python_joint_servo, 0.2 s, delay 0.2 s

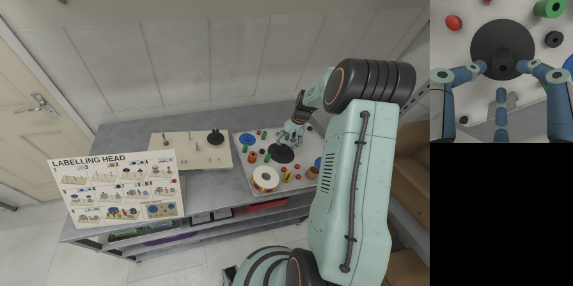R joints 28 43 87 3 46 -57, 500 -270 929, 0 0 -100, 90 44 0, 49, tips 0 -32 146, 28 17 147, -28 16 147. Torso joints 316. Base. Head -12 50. Camera 44 194 1564, 63 -14 -76, -21 -98 0
arm.servo_j([0.491, 0.752, 1.511, 0.056, 0.808, -0.989])
arm.gripper.move(0.049)
arm.move_thumb(0.000, -0.032, 0.146)
arm.move_index(0.028, 0.017, 0.147)
arm.move_middle(-0.028, 0.016, 0.147)
torso.move(0.316)
base.move(0.000, 0.000, 0.000)
head.move(-0.212, 0.865)

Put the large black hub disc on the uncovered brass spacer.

arm.servo_j([0.488, 0.781, 1.512, 0.056, 0.778, -0.987])
arm.move_index(0.028, 0.016, 0.147)
